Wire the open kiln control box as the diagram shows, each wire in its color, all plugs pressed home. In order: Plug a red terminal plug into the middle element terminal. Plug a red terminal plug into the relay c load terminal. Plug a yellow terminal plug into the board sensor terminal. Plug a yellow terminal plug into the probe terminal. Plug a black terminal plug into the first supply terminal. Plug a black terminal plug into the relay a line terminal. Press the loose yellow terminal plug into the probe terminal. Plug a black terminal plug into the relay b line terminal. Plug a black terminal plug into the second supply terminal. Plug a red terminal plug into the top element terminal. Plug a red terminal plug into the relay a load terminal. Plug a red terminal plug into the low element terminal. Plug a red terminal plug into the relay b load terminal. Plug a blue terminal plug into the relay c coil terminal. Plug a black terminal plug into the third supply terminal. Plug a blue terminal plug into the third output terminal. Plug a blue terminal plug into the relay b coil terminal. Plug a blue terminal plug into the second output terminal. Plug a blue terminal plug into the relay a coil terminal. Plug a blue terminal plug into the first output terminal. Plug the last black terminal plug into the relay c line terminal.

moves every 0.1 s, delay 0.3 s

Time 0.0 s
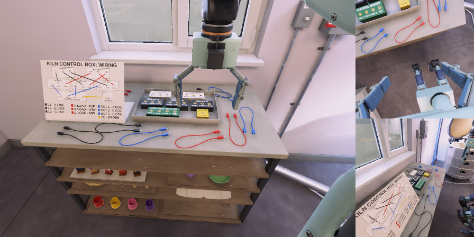C539 R520569351500600501600500492138e535503264

hold
B501501500
B503504500
B506508500
B509513500
B511517501
B514521501
B517524501
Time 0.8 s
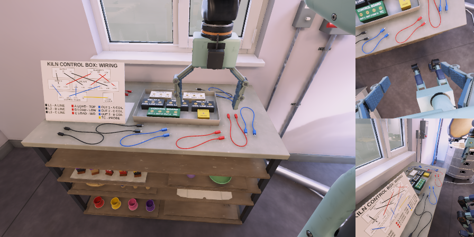C539 R520569351500600501600500492138e534503264

B519527500
B521530500
B523533501
B524534501
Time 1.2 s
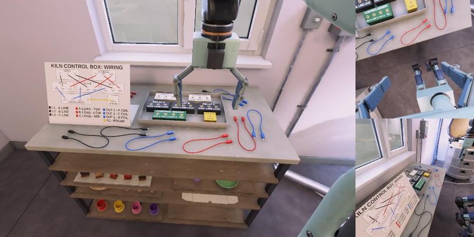C539 R520569351500600501600500492138e535503264

B525535501
B526537501
B526538501
B527539501
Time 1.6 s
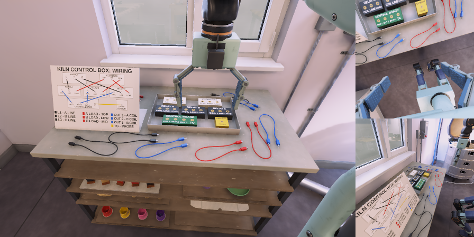C539 R520569351500600501600500492138e533503265

B527539501
B526537501
B526536501
B524535501
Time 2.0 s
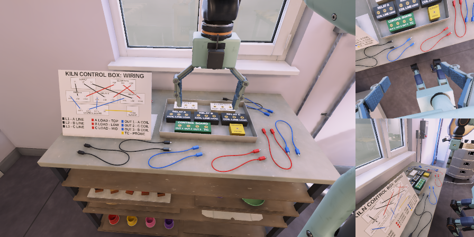C539 R520569351500600501600500492138e533503265

B523533501
B521530501
B519527500
B516524500
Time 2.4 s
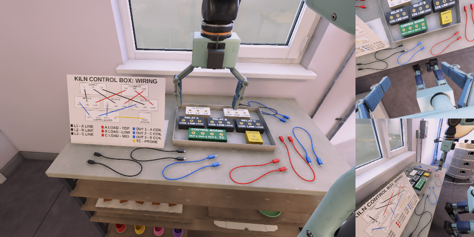C539 R520569351500600501600500492138e533503265

B515521501
B512517501
B509513500
B506509500
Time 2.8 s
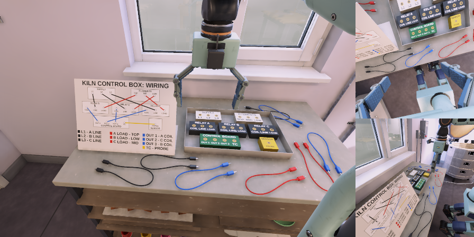C539 R520569351500600501600500492138e534503265

B503505500
hold
hold
hold
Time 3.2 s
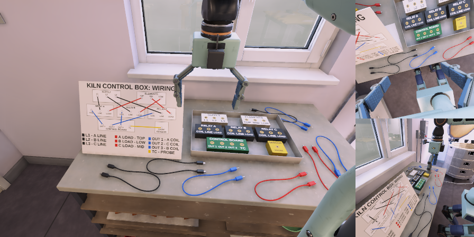C539 R520569351500600501600500492138e535503264

hold
R499492504499497504460
R498483510499493510460
R496477522499488517460
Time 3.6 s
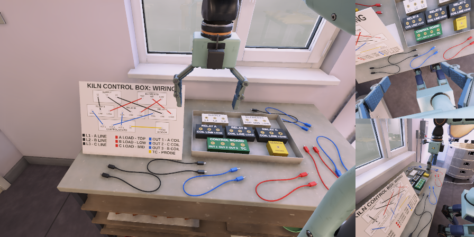C539 R520569351500600501600500492138e535503264

R493474532499483522460
R490475541501481524460
R488478546504480524460
R485481550508480523460
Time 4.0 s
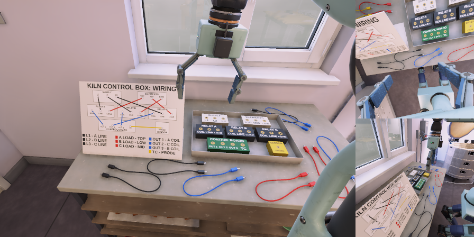C539 R519563355486599499599514502121e535504269

R483486554511480522460
R481493557514480519462
R479501560517481517500
R478511559520482514500
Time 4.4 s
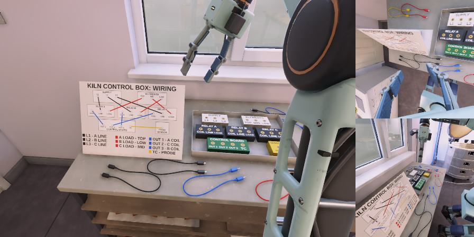C539 R513552377452587495581547535057e540514299

R479519557522484510500
R480530553522486506500
R481540548521488503500
R483548542520489501500
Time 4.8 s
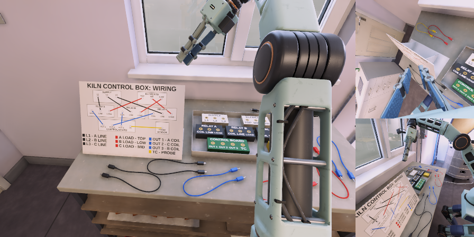C539 R505553402435576499555548568026e544534323

R486554535518491499500
R489558527515494497500
R491561521513495496500
R493563517512496496500
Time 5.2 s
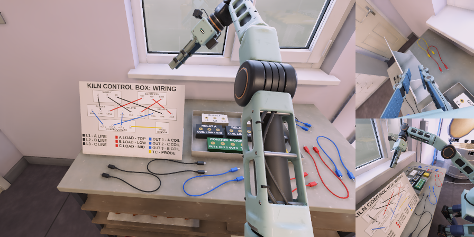C539 R498571421431572508539527588026e542544331

R494565513510497496500
R495565508508498496500
R497564505506498497500e497508505
R498556503504499498500
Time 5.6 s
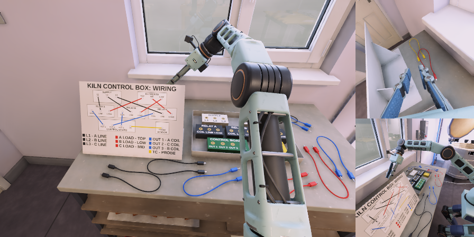C539 R494597430434573516532509594026e541544331

R499546501
R500532501
R500523500
R500512500
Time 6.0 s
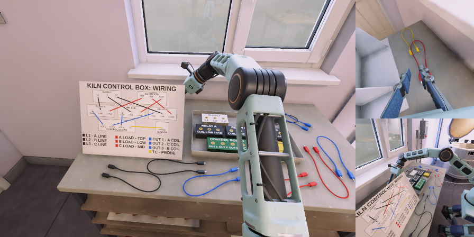C539 R493622432436574520529500596026e541549334

hold
hold
hold
R500501500
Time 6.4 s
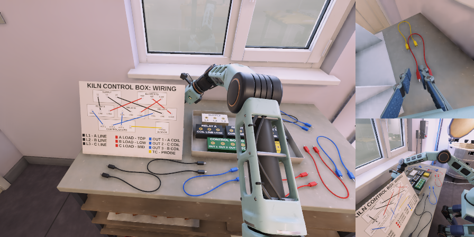C539 R493630432436574520530500595026e542551335

R502503501
R503507501
R503511501
R501514500500501500500
R501515500
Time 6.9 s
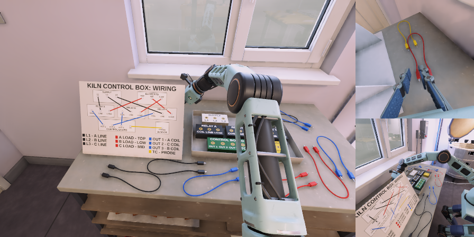C539 R493631432436574520530500595026e542552335

R501514500
R501512500
R500509500
R500507500
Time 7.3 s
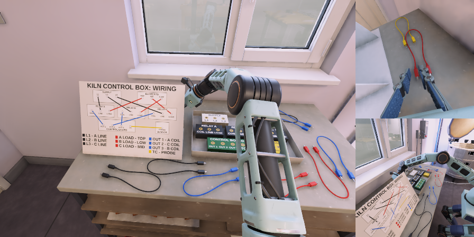C539 R494636433436574520531500595026e542553336

hold
R500503500
hold
hold
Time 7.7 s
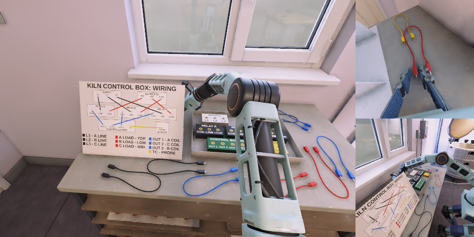C539 R494640433436574521531500595026e543555337

R501502500500500500490
R501501500500500500490
R501500500499500499490
R500500499499500499480
hold
R500500500
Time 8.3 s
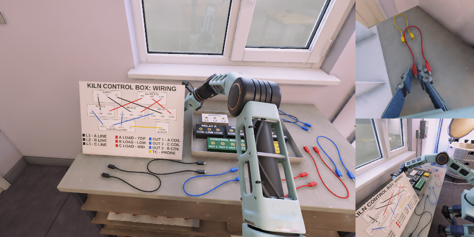C539 R494640433436574521531500595016e543555337

hold
hold
R504488499
R509474497
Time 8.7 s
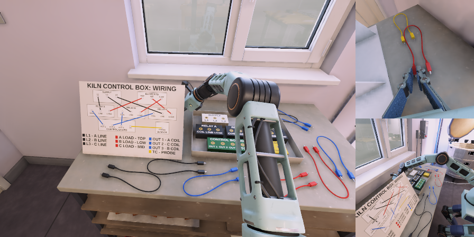C539 R494640433437575521531500595011e543555337

R520461493
R531457489
R541460486
R548468483
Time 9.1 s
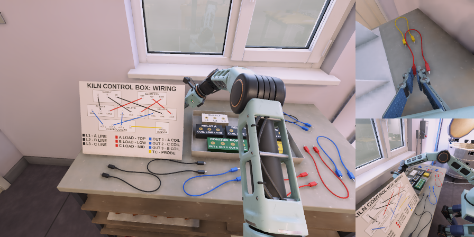C539 R497633432437575521531500595011e543552335

R552478482
R555485480e521488487
R557492480
R557498479500499501500
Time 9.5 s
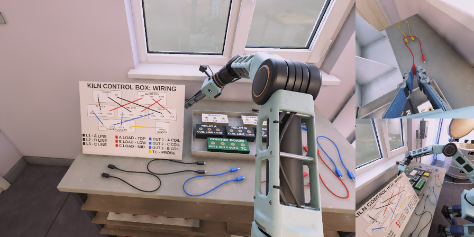C539 R518617424437575521531499595011e554539326

R558503479
R557506480
R555510481
R555514481
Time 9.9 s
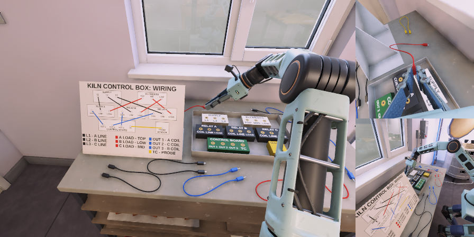C539 R543615415436574521531499595011e564537320

R555519481
R553522482
R544522485
R534520488
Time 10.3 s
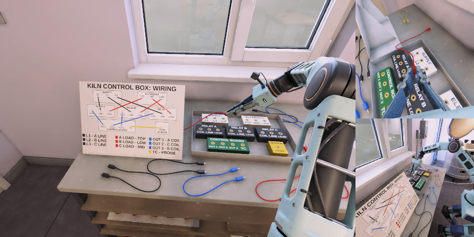C539 R568621407436574521530499595011e575541318

R523517492e509513503
R516513495
R507507498
hold
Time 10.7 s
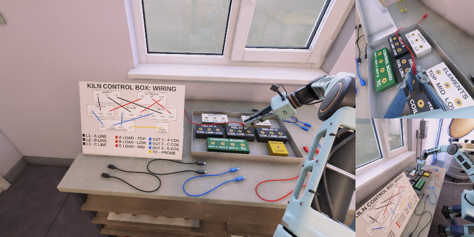C539 R583629401436574521530500595011e583548318

hold
hold
R500500500500499500516
hold
